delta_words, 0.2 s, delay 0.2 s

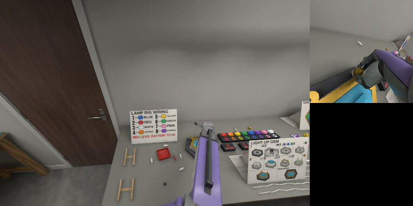R 446 762 595, -2 100 -1, 75 2 67, 17, tips 15 32 121, 24 65 123, 5 64 123, -8 28 64, -17 31 56. Base. Camera 1703, 0 57 82, 100 0 0

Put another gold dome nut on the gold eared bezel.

R right 0 cw 51 tipright 1 close 15t501511496i498492498m500494498r500500500l500500501 B500500500
